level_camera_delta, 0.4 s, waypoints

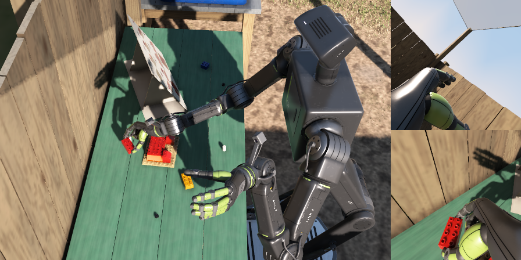R -235 1431 1209, -60 72 -35, -51 -1 86, 39, tips 15 9 125, 15 81 125, 6 45 63, -10 43 56, -22 42 51. L 8 890 629, -98 -16 -11, -16 35 92, 96, tips 15 12 123, 21 -106 124, 4 -106 125, -13 -107 122, -28 -104 102. Base. Camera 1512, 1 74 67, 100 -2 0

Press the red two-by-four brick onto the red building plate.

R564492525500549500485t502527496i502473495m500500500r500501500l500500500 L500500500 B500500500
